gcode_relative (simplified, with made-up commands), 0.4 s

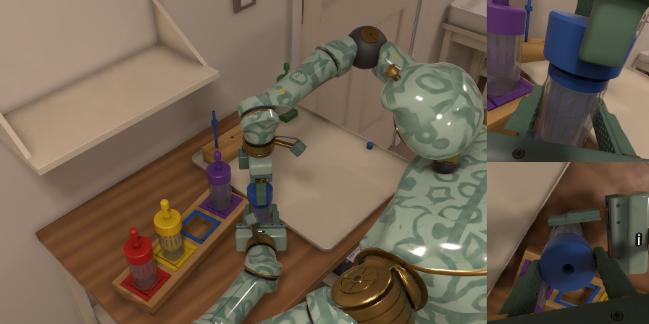R 472 6 160, 0 0 -100, -66 76 0, 58. L 477 -3 82, 59 -79 -14, -80 -60 1, 54. Base. Camera -66 707 1017, 48 -58 -66, -79 -61 -4

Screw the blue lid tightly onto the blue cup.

T1 G91 G1 X0.4 Y-0.7 Z-3.7 A0.0 B0.0 C0.0 S48.1
T2 G91 G1 X0.0 Y0.0 Z0.0 A0.0 B0.0 C0.0 S44.1
